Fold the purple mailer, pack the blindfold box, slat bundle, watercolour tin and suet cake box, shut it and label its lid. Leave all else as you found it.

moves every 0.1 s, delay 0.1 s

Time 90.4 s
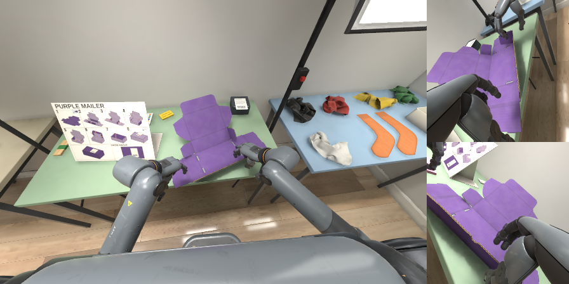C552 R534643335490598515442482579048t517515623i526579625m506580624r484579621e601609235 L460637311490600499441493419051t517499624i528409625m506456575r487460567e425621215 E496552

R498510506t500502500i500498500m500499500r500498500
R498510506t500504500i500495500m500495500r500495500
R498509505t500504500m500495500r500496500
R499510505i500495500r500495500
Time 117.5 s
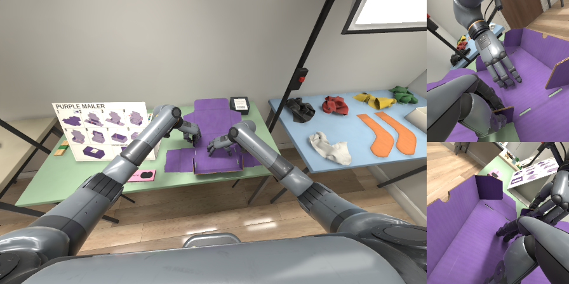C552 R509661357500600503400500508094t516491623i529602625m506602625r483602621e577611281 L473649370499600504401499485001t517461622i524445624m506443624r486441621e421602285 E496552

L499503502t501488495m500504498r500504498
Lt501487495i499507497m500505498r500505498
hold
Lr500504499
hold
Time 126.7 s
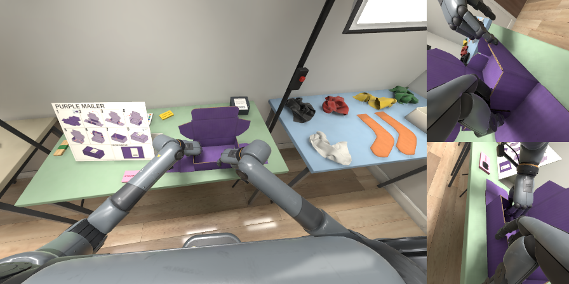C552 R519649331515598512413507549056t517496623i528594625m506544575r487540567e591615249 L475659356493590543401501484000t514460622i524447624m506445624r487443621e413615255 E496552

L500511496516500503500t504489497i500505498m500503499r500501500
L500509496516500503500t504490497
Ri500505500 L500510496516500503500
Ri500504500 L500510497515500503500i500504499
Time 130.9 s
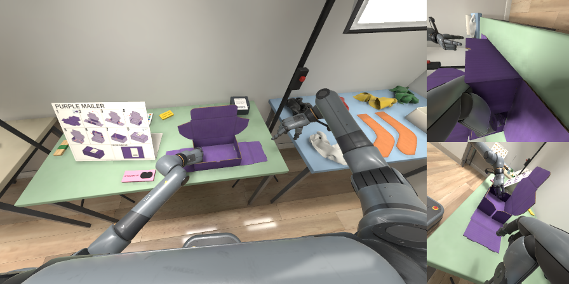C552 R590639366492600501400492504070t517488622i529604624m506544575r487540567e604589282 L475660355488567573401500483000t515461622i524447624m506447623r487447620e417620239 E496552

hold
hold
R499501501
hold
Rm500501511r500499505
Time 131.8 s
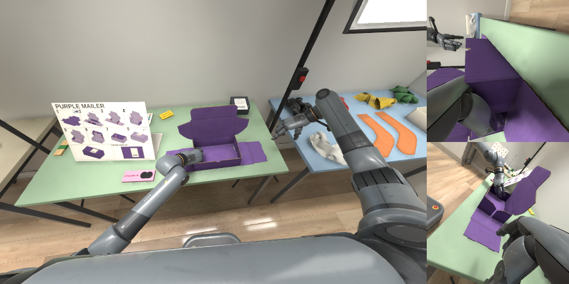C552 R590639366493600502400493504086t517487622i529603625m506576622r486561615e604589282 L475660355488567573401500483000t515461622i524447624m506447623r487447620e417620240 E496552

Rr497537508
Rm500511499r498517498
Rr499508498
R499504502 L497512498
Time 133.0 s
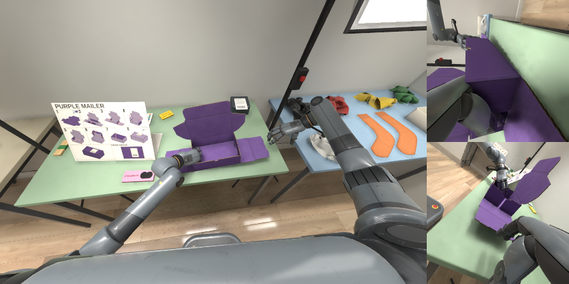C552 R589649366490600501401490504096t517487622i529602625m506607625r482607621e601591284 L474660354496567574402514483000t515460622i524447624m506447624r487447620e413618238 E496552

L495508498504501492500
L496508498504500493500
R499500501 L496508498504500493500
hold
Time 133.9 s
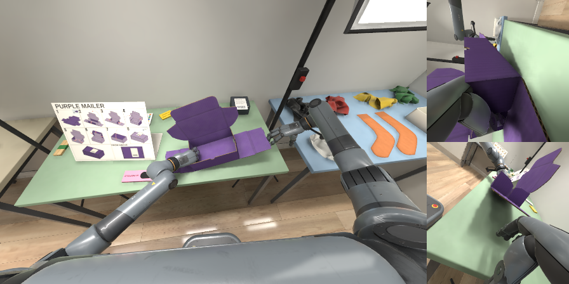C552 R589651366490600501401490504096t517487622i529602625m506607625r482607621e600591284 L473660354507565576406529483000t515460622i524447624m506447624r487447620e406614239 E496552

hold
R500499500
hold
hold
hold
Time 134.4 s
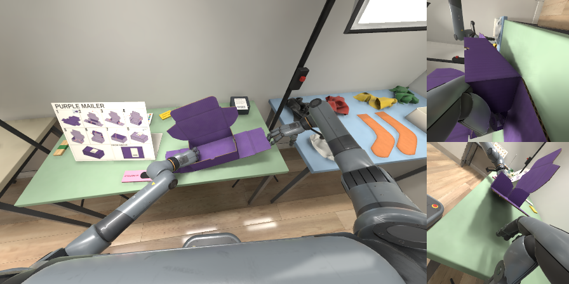C552 R589651366490600501401490504096t517487622i529602625m506607625r482607621e600591284 L473660354507565576406529483000t515460622i524447624m506447624r487447620e406614239 E496552

R489501498
R477501495
R473501494500501501500
R474500495i500503499r500499500
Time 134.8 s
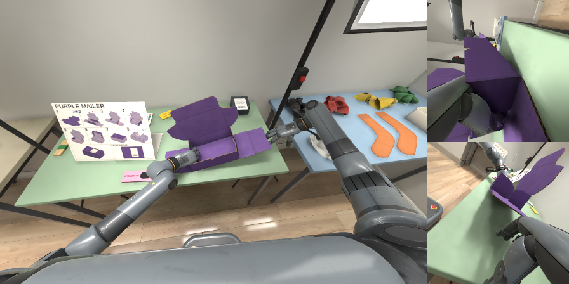C552 R583651364490600501401490504096t517487622i529602625m506607625r482607621e601593282 L473660354507565576406529483000t515460622i524447624m506447624r487447620e406614239 E496552

R476496497500500501500t500501500m500498500 L500507499502501503500
R478491498501498502500t500502501i500501500m500497500r500497500 L501507499502501506500
R480488499t500503501i500499500m500499500 L502507499502500508500
R481486500500498502500t500503501m500496500r500497500 L503507499501500509500
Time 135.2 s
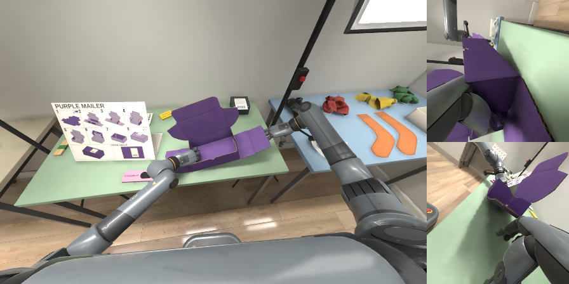C552 R572648363488599502401488503096t517489622i529603625m506605625r482604621e601597277 L473660354503566575404522484000t515461622i524447624m506447623r487447620e408615239 E496552

R481485501501498502500 L503507499501500511500
R480485501501498501500t500503501i500499500r500498500 L504507499501500511500
R480486500501498501500m500499500r500498500 L504508500500500511500
R480486501502498500500t500503500i500498500m500498500r500497500 L504508500500500510500e519509496
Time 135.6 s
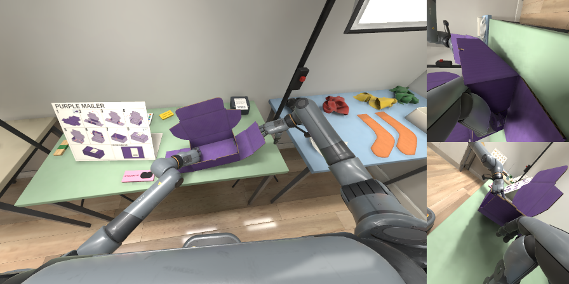C552 R565642363487599503401487500093t517492623i529601625m506601625r482602621e601597278 L474660355495566575402510484000t515461623i524447624m506448623r487449619e412618238 E496552

R481488501502498500500t500505501i500498501m500499500 L503509500500500509500t507466482r500501500e517508497
R481489501502498499500t500512502i500494501m500497500r500497500 L503510500500500508500e512505498
R481490501503498499500t500521502i499488502m500495500 L502512499500500507500
R482491500503498499500t501525501i499486501m500493500 L501513499500500505500
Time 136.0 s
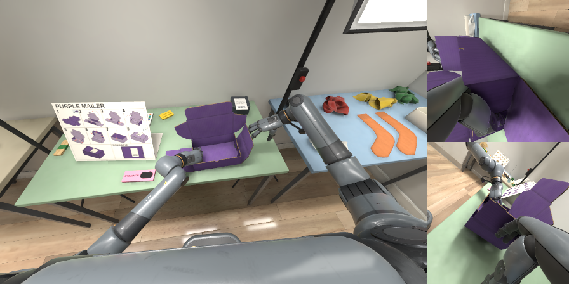C552 R556636363487599506401488497080t517500625i528596626m506598625r483599621e600598278 L475660355487566574401498484000t515461623i524448624m506448623r487449620e417620239 E496552

R489495500
Rt500483498i501508498m500504500
R499501502t499477498m500507499
Rm500507499
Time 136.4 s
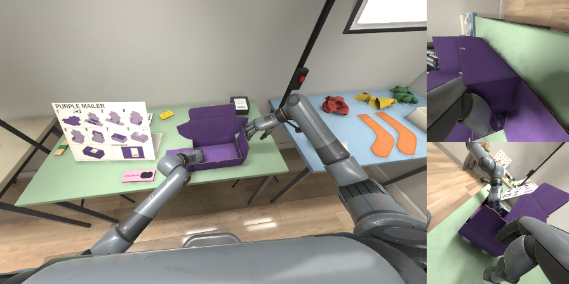C552 R553634363488599508401488495074t517504625i528594625m506595625r483598621e599598278 L475660355484566574402496483000t515461623i524448623m506448623r487449620e419621239 E496552

Rm500505499
hold
R500502502
R500502503
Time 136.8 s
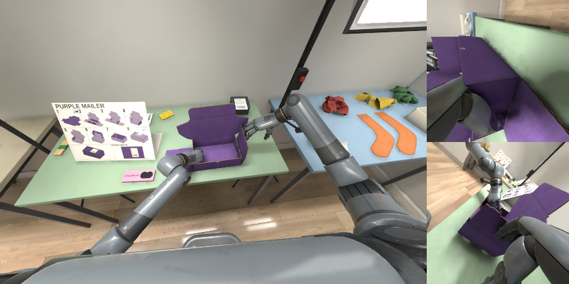C552 R553634363488599508401488495085t517496624i528597625m506599624r483598621e599598278 L475660355484566574402496483000t515461623i524448624m506448623r487449620e419621239 E496552

hold
Rm500501500
R499501501 L499513499501501501500
hold
R493499501501499500500t500502500i500499500m500499500r500497500
R482497500504498499500t500510501i500494501m500497500
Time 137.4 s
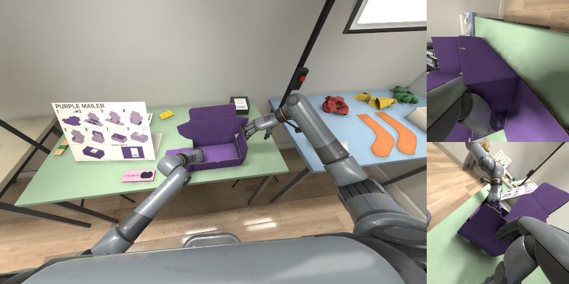C552 R552634363488599508401488495085t517496624i528597625m506599624r483598621e599598278 L475660355484566574402495483000t515461623i524448623m506448623r487449620e419621239 E496552

R473496499505498498500t501520501i499489501m500494500r500496500
R471496499505498497500t501531499i499482501m500490500
R471499499504499496500t501521499i499487500m500493500r500498500
R472503499502499496500t500486499i501507499m500503500 Lt507467482m500508496r500503499
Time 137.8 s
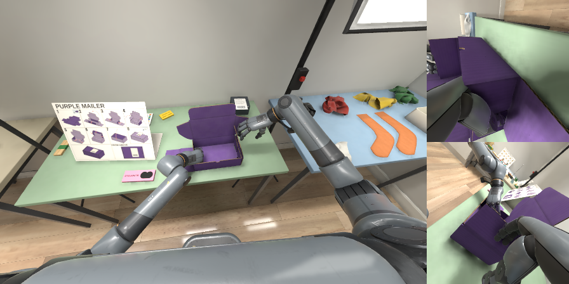C552 R542632362491598515401492492049t517520624i527583626m506588624r483594621e597600279 L475660355484566574402495483000t515461623i524448624m506448623r487449620e419621239 E496552

R474506499500500495500t499480500i501510499m500504500r500497500
R477509499499500495500m500505500r500497500
R481514499499500496500t500498499i500502499m500497500r501494500
R484517500499500498500t500501499i500503499m500497500r500496500
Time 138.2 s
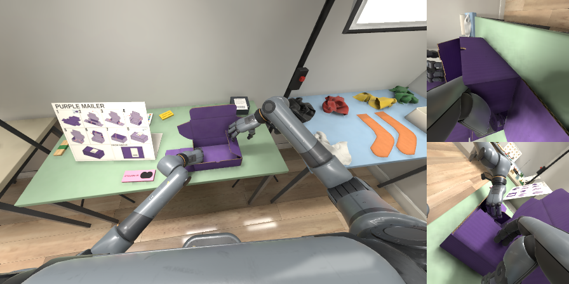C552 R532635361498599515400499492067t517505624i527585625m506591624r483591621e593601281 L475660355484566574402495483000t515461623i524448623m506448623r487449620e419621239 E496552

R486519500498500500500t500502500i500501500m500496500r500496500
R489520501t500504500i500499500
R493521501499500499500t500501500i500502500
R497521501499500499500
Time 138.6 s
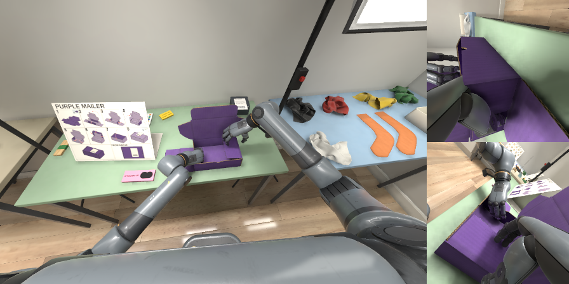C552 R527641361499599514400500492062t517507624i527584625m506587624r484587621e590603282 L475660355484566573402495483000t515461622i524448623m506448623r487449620e419621239 E496552

R500520501t500500499i500501500r500498500
R501520502499500500500t500505500i500496500m500498500 L497512499
R502518502499500500500t501514500i499489500m500496500r500496500
R503516502t501526497i499483499m500492499
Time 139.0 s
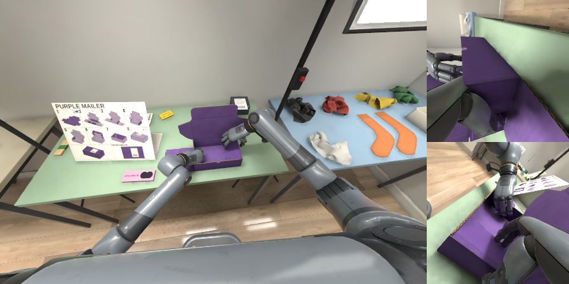C552 R526649361499599512400500492060t517509623i527584624m506586624r484585621e589604281 L475660355484566573402495483000t515461622i524448624m506448623r487449620e419621239 E496552

R504514502499500499500t501520497i499486499m500493499r501493500
R503512502t500507499i500493499m500497500
R501510501t501506499i500496499
R501509501t501500500i500499500m500502500
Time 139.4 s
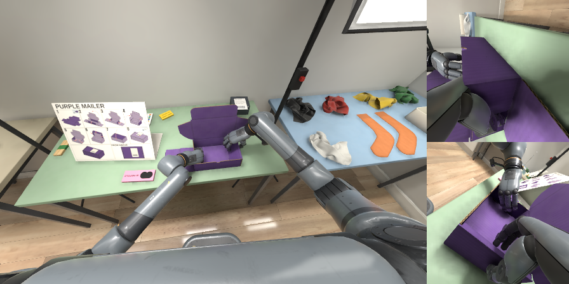C552 R528655361499599511400500492036t517524622i526573624m506579624r485579621e588605281 L475660355484566573402495483000t515461622i524448623m506448623r487449620e419621239 E496552

R502509502t501507499i500497500m500499500
R502508502t501509498i500496499m500498499
R502506502t501517496i499487498m500490499r500498500
R502504502500500501500t501516496i499487498m500490499r501492500
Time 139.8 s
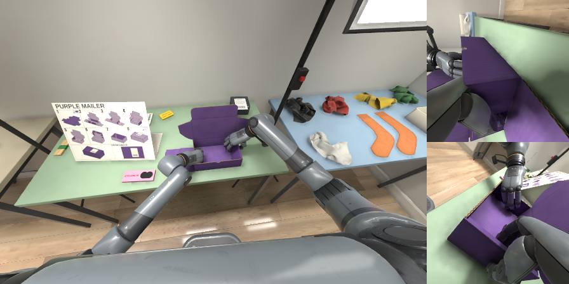C552 R529658361499599511400500492030t517528622i526571623m506578624r485578621e588605281 L475660355484566573402495483000t515461622i524448624m506448623r487449620e419621239 E496552

R501503502500500502500t501515496i499487498m500491499r501490500
R500503502500500503500t501516495i499485496m500493499r501490500
R500503502500500503500t502518495i499484496m500494499
R500503502499500503500t502520494i499483495m500494499r500496499
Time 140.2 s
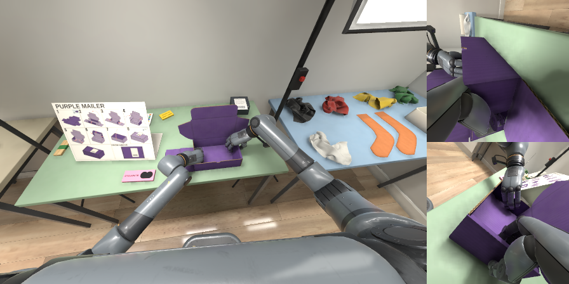C552 R530658362497599511400497492022t517531621i525568624m506570623r485569621e588605280 L475660355484566573402495483000t515461622i524448624m506448623r487449620e419621239 E496552

R500503502499500503500t502521493i499483495m500494499r500496499
R501504503499500503500t503523492i499482495m500494499r500495499
R501503503499500505500t503524491i499481494m500493498r500496499
R502503503500500506500
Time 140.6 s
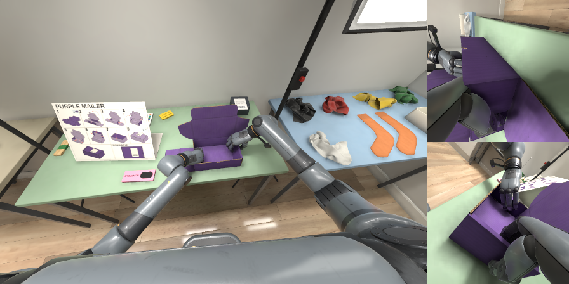C552 R530658362491599510401492492018t517532622i525566624m506567624r486567621e588606280 L475660355484566573402495483000t515461622i524448624m506448623r487449620e420621240 E496552

R502503502500500507500t503525490i498481493m500492497r500495499
R501501502499500508500
R499500502499500508500t503523491i499482493m500493498r500495499
R497499502499499509500t503521491i499485494m500495499r500496499
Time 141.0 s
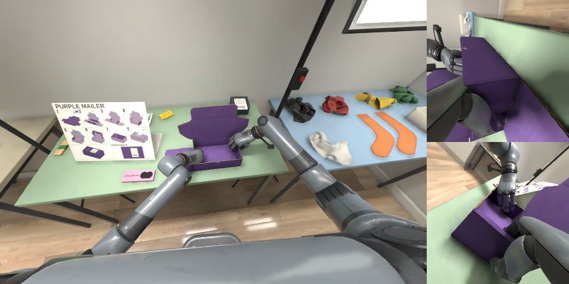C552 R532658362481598510402482492004t517539620i525558622m506561622r486563620e588606279 L475660355484566573402495483000t515461622i524448623m506448623r487449620e419621239 E496552

R498499502499500507500t504522490i499484494m500494499
Rt504523490i499483494m500493498
Rr500496499
hold
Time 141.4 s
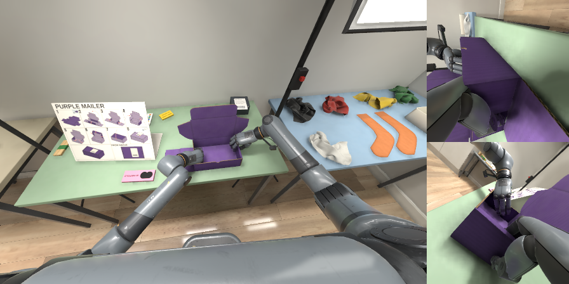C552 R532658362474596509403475492004t516539620i524558624m506560623r486563621e588607278 L475660355484566573402495483000t515461622i524448624m506448623r487449620e419621239 E496552

hold
R496499500513501487500t504521492i499486494
R495498498527503476500t503514495i499489495m500496498
R495499496533503484500t502510497i500491497m500497499r500497499
R497501497534501496500t501508498i500493498m500498499r500499500 L498512499
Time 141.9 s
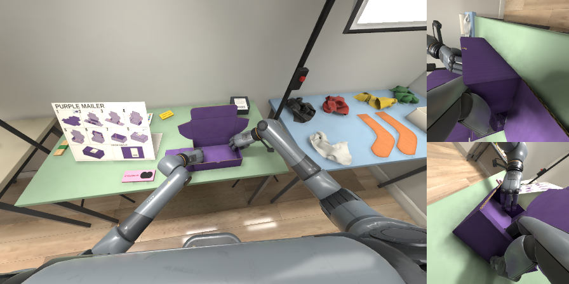C552 R532658362495594533400498492004t517538622i524557623m506560623r486561620e593609268 L475660355484566573402495483000t515461622i524448624m506448623r487449620e420621239 E496552

R499504497533500502500t501507498i500495499m500500499
R500506497530499503500t501509497i500494498m500498499
R500507499521500502500t501509498m500498500r500499500
R499510500512500501500t501508498i500494498
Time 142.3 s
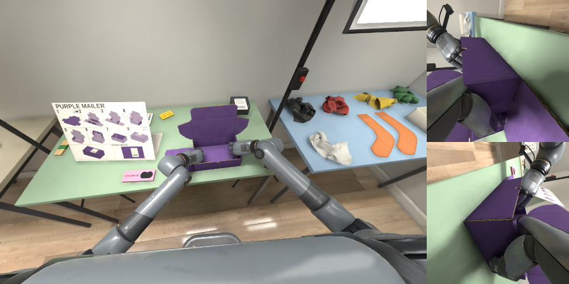C552 R532658361494573568400500492006t517536622i524557624m506560622r486561620e595612254 L475660355484566573402495483000t515461622i524448624m506448623r487449620e420621239 E496552

R499512501505500500500t501507498i500495499
R500516501
Rt501509497i500495499m500500501
R501516501
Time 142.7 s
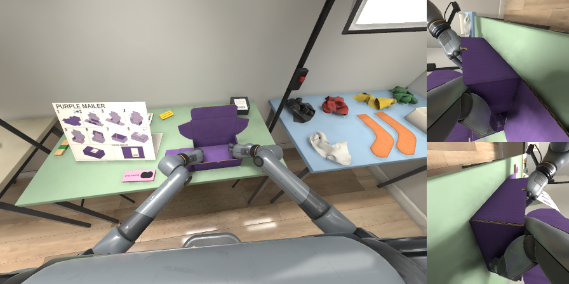C552 R531658362495567574400500493006t516535623i524556624m506558623r486560620e595613251 L476660356484566573402495483000t515461622i524448624m506448623r487449620e420621240 E496552

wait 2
R501516502t502508498i500496499
R501517502
R501518501t502507498m500501500
R501519501i500497499
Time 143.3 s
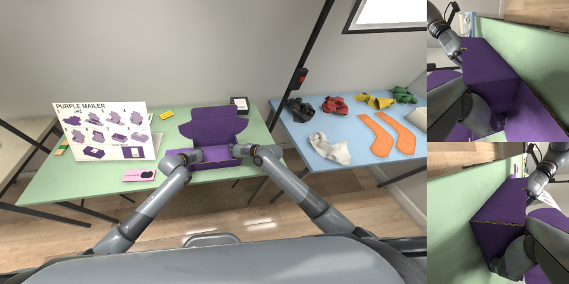C552 R531659362495568574400500493006t515535623i524556624m506559624r486560620e594613252 L476660356484566573402495483000t515461622i524448624m506448623r487449620e420621240 E496552

Rt502507498
R501520501
hold
hold
hold
hold
Rt502507498
R502520501
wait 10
R502521501
hold
hold
R502520502
hold
hold
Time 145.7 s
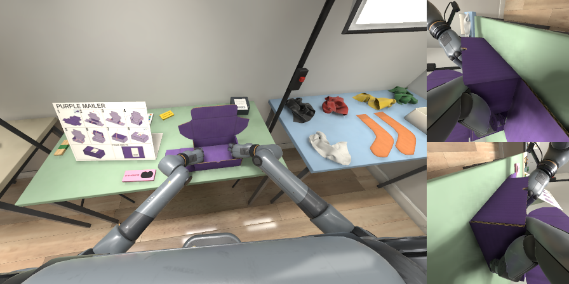C552 R531659362496568573400501494007t515534623i524556624m506560624r486560620e594614252 L476660356484566573402495483000t515461622i524448624m506448623r487449620e420621241 E496552

R503514501t503515495i499493497m500497499r500499500
R504508500t505527489i499486494m500494498r500497499
R503503501502497501500t506532484i499482491m500492496r500496499
R503499501499498501500
R502496501499498501500t506532484i498480491m500492496
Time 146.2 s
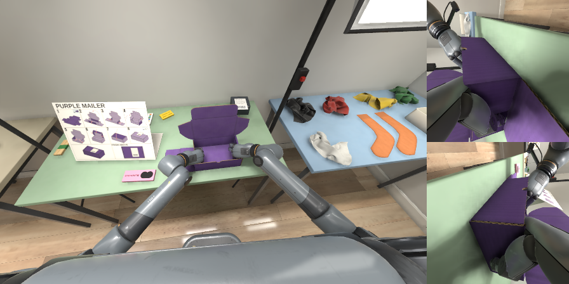C552 R532659361496569572400502493004t515537622i524556624m506558623r486559620e595613251 L476660355484566573402495483000t515461622i524448624m506448623r487449620e420621239 E496552

R502494502499498501500m500492497
R501496502499499501500r500496499
hold
hold
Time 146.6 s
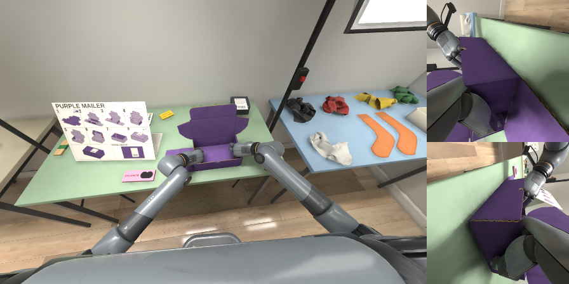C552 R532657361495572570400501492003t515537622i524557624m506558624r486559620e596612252 L476660355485566574401496483000t515461622i524448624m506448623r487449620e419621239 E496552

hold
R502508502505499501500t505525489i499483493m500493497r500496499
R502515501509499501500t504520492i499486494m500495498r500497499
R501515501507500501500t503517493i499488495m500496498
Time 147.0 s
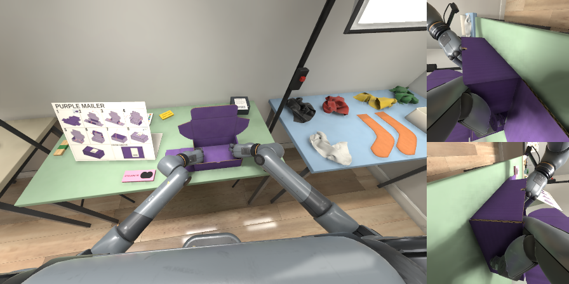C552 R532658361495568573400501492004t517537622i524556625m506558624r486558621e596612251 L476660355484566574402495483000t515461622i524448624m506448623r487449620e420621239 E496552

R502518502t502516494i499490496m500497499r500498500
R502519502t502514495i499491497m500498499r500499500 L497513500
Rt502513496i499492497
R502518502505498501500t502512496i499493497r500498499
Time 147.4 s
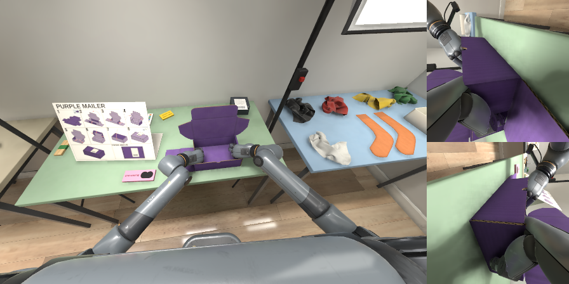C552 R532659362495568573400501493005t516536623i524556624m506558623r486558621e595613252 L476660356484566574402495483000t515461622i524448624m506448623r487449620e420621241 E496552

Rm500499500
Rt502511497
Ri499494498r500499500
Rt502510497
R502519502
Rt502509497i500495498
hold
R502520502t502508498
Rm500500499
hold
R503520502
hold
Rm500499501
hold
L498512500
hold
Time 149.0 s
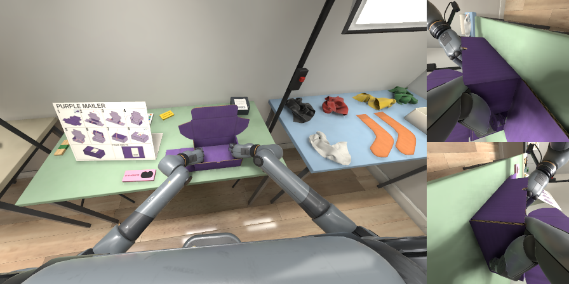C552 R532659362496568573400501493006t516535623i524556624m506558624r486558621e595613252 L476660356484566574402495483000t515461622i524448624m506448624r487448620e420621241 E496552

hold
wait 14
L497509499501499498500t506472487i499515493m500506497
L496505498501498495500t505476489i499513494m500505497r500502499
L495504499t505479491i499511495
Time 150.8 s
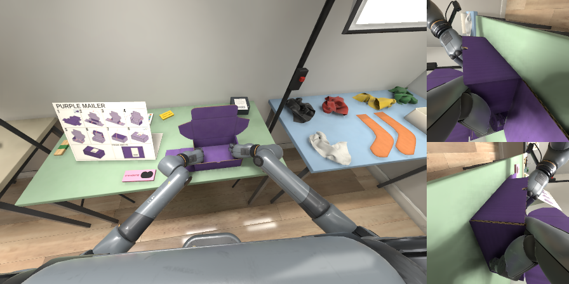C552 R532659362495568573400501493005t516535623i524557624m506558624r486558621e595613252 L475660355484567573402498481000t515461622i524448624m506447624r487447620e421621239 E496552

L494504500502500498500t504481493i499510496m500505498r500502499
R503520502 L494505501t504482494i499509497m500505498
L496506501t504483494i499507497m500504498
L497508502t504483494
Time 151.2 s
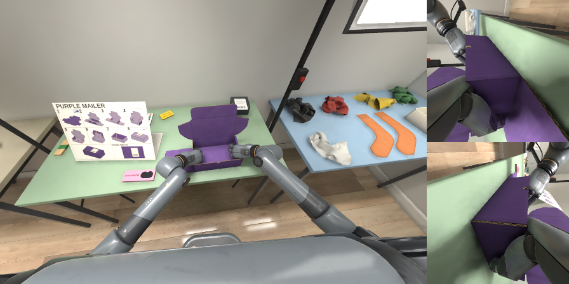C552 R532659362496568573400501493006t516535623i524557624m506559624r486559621e595613252 L474660354484567573402500479000t515462623i524448624m506446624r487446621e420621237 E496552

L497510502t504484494i500506497
R504520501 L497511502
L497512502
Li500506498
Lt504485495r500502499
hold
Lm500503499
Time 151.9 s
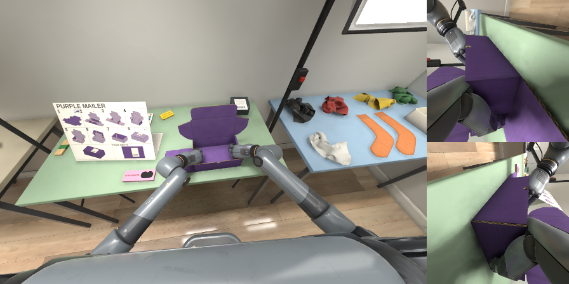C552 R532660362496568573400501493006t516535623i524557624m506559624r486559621e595613252 L475660355485567573402500479000t515462623i524448624m506446624r487446621e420621238 E496552

R504519502504498501500 Lt503489496i500505498r500501500
R504515502499497500500 L497510501t501496499i500502500m500501500
R504511503494496500500 L497509501t500501500i500499500m500499500r500499500
R504508504491497500500 L497508500t500501500
R504507505490498500500 L497506499t500499500m500500499r500500499
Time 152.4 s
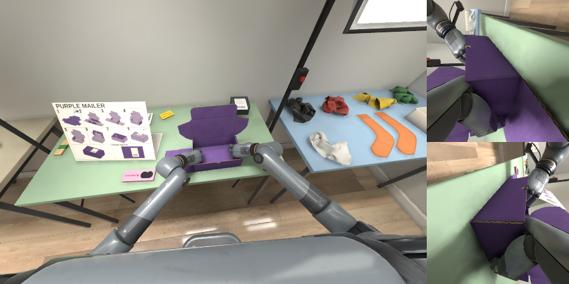C552 R532660361495575565400501491005t516536623i524557624m506559624r486559621e596611256 L474660354484567572402500479002t514465623i524447624m506445624r487445621e420621237 E496552

R503506504488499500500 L497504499t501499500i500499500m500499500r500499500
R503506504488500499500 L498501499t501501500i500497500m500497500r500497500
R503506503490500499500t501506498i500495499m500499499 L498497499t501507499i501490500m500491500r499491500
R503506502493500499500 L499492499t502502499i500496500m500497500r500497500
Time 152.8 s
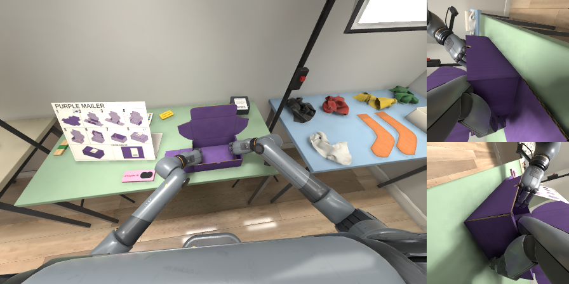C552 R532660361494584553401500489005t517536623i524557624m506559624r486559621e597609262 L474659353484567573402500479007t515466624i524444624m506442624r486441621e419621235 E496552

L500487499t502506500i501492501m500493501r499494500
L501485500t501503501i500496501m500497501
L501483500t501508500i501490500m500491500r499491500
L501481500t500502500i500497500m500498500r500498500
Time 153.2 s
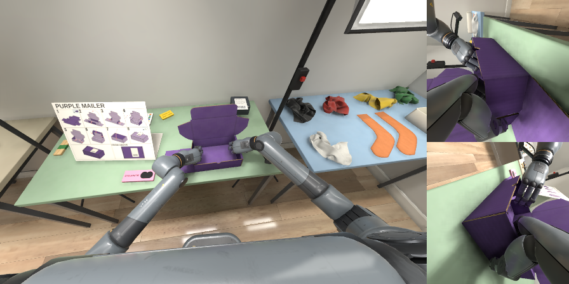C552 R532660361494586551401500490005t517536623i524557624m506559624r486559621e597609263 L474653352485566574402500481018t516471624i525437625m506437625r486436621e418620235 E496552

L499482499t500506500i501493500m500493500r499494500e498499499
L496483499499500500500t500502500i500498500m500498500r500498500e497499499
Rt499507498 L493484499495499499500t500507500i501493500m500492500r499492500
L490485499491499498500t500501500i500499500m500498500r500498500
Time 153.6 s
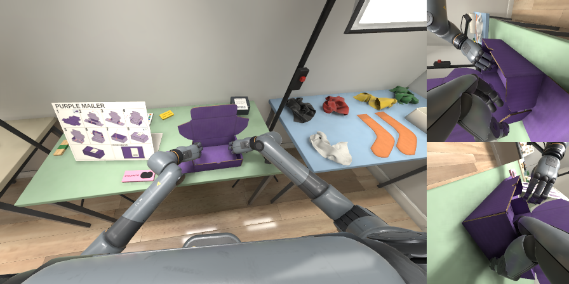C552 R532660361494586551401500490005t516536623i524557624m506559624r486559621e597609263 L472644351486568572402500480031t517477623i526430625m506430625r485429621e415619236 E496552

L487486499487499496500t500506500i501494500m500494500r499494500
L484487499485499496500t500502500i500498500m500498500r500499500
L482488499484499495500t500508500i501492500m500493500r499493500
L480489498484499495500t500502500i500498500m500499500r500499500
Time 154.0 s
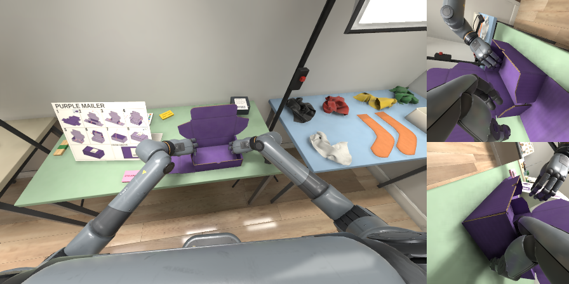C552 R532660361494586551401500490005t516536623i524557624m506559624r486559621e597609263 L467639349489580559402502479039t517481623i526426625m506425625r485425621e410616240 E496552

L479491498484499496500t500506500i501494500m500494500r499494500
L479494498485498496500t500502500i500499500m500498500r500498500
L477497498488498496500t500507500i501493500m500493500r499493500
L474499498491499497500t500502500i500499500m500499500r500498500
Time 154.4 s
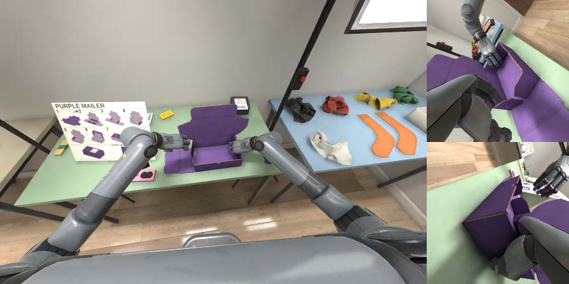C552 R532660361494586551401500490005t516536623i524557624m506559624r486559621e597609263 L458636347494591540403504477049t516486624i527421625m506420625r484420621e403611246 E496552

L471502498492499497500t500506500i501494500m500494500r499494500e492494498
L471504497491498497500t500502500i500499500m500498500r500499500
L471504497491498497500t500507500i501493500m500493500r499493500
L470504497492499498500t500502500i500498500m500499500r500499500
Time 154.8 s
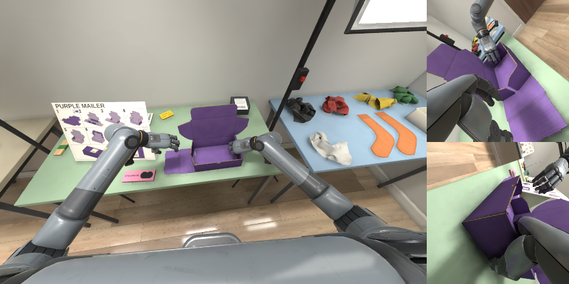C552 R532660361494586551401500490005t516536623i524557624m506559624r486559621e597609263 L444636345498596527404506474060t516492624i527415625m506415625r484415621e398607245 E496552

L470505497492499498500t500507500i501493500m500494500r499494500
L471505497492498497500t500502500i500498500m500498500r500498500
L472504497492498497500t500507500i501493500m500492500r499493500
L473504497492499497500t500502500i500498500m500497500r500497500
